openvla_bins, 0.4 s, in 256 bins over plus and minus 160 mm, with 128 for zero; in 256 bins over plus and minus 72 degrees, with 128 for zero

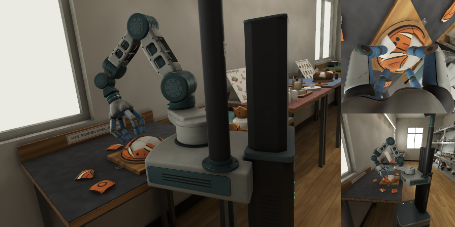R -158 88 977, 48 87 -11, 45 -35 -82, 76, tips 0 -49 158, 47 0 157, 0 46 157, -47 0 157. Base. Camera 371, -11 -97 -22

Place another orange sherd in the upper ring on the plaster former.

97 112 128 137 141 130 145 128 128 128 127 128 128 128 126 128 129 128 128 128 128 128
